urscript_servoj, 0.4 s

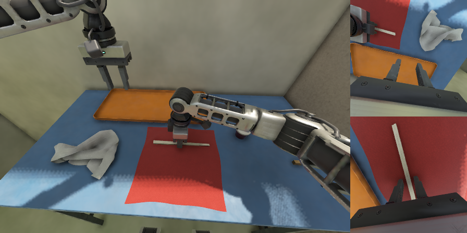R joints 65 13 -80 88 65 -92 -17, 425 -2 20, 0 0 -100, -100 2 0, 28. L joints 106 41 -93 91 -78 97 -129, 476 198 243, 0 0 -100, -2 100 0, 41. Torso joints 392. Base. Camera 121 4 467, 70 3 -71, 4 -100 0
servoj([1.1310, 0.2320, -1.3957, 1.5366, 1.1386, -1.6126, -0.2992]) # right
rq_move(191) # right
servoj([1.8518, 0.7224, -1.6233, 1.5879, -1.3576, 1.6994, -2.2522]) # left
rq_move(161) # left
set_torso([0.392])
set_base([0.000, 0.000, 0.0000])

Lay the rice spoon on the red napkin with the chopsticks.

servoj([1.2066, 0.2719, -1.3257, 1.6003, 1.2168, -1.7130, -0.2965]) # right
servoj([1.8229, 0.7351, -1.6456, 1.5948, -1.3824, 1.6614, -2.0469]) # left
rq_move(196) # left
